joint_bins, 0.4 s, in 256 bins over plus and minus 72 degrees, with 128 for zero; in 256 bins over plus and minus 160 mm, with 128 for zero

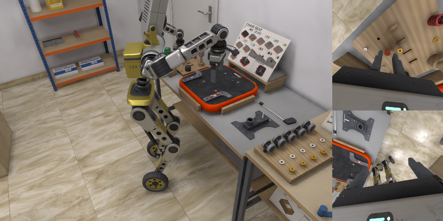R joints 153 57 -128 89 -59 108 -132, 392 -360 439, 0 0 -100, -38 -93 0, 110. L joints 71 113 -102 113 85 -60 -109, 203 522 70, 0 0 -100, 94 -33 0, 28. Torso joints 392. Base. Camera 245 -1496 1127, -8 78 -62, 100 4 -7

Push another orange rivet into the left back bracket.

128 128 128 128 128 128 128 255 126 125 124 126 126 133 129 64 128 128 128 128
